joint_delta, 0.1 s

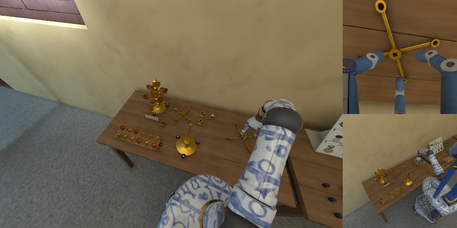R joints 4 59 -11 69 12 55 -93, 634 -94 97, -2 1 -100, 23 97 1, 62, tips 0 -40 147, 34 20 147, -34 20 146. Torso joints 546. Base. Camera 9 185 829, 57 28 -78, 44 -90 0

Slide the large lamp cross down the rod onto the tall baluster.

R515536499456499500499499t500500500i500500500m500500500 B500500500
